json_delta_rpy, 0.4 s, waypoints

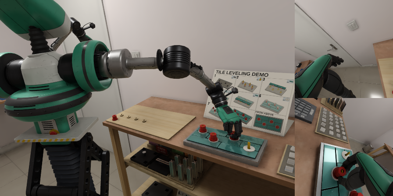R 145 -725 907, 0 0 -100, -87 -49 0, 15, tips 14 30 124, 21 67 125, 6 54 122, -10 43 56, -22 42 51. L 547 62 1295, 0 0 -100, -100 0 0, 96, tips 15 12 123, 21 -106 124, 4 -106 125, -13 -107 122, -28 -104 102. Base. Camera -705 -555 1412, 92 21 -33, 18 -97 -13

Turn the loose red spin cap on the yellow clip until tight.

{"right": {"position": {"x": 2.5, "y": -4.9, "z": -0.6}, "rotation": {"roll": -0.3, "pitch": -0.2, "yaw": 0.3}, "grip": 0.37, "thumb": {"thumb_x": -0.3, "thumb_y": -10.0, "thumb_z": -0.6}, "index": {"index_x": 1.8, "index_y": 11.2, "index_z": -0.4}, "middle": {"middle_x": 0.7, "middle_y": 20.6, "middle_z": 2.8}, "ring": {"ring_x": 0.0, "ring_y": 0.0, "ring_z": 3.0}, "little": {"little_x": 0.0, "little_y": -1.0, "little_z": 1.0}}, "left": {"position": {"x": 1.5, "y": -1.5, "z": -0.5}, "rotation": {"roll": 0.1, "pitch": 0.1, "yaw": 0.0}}}
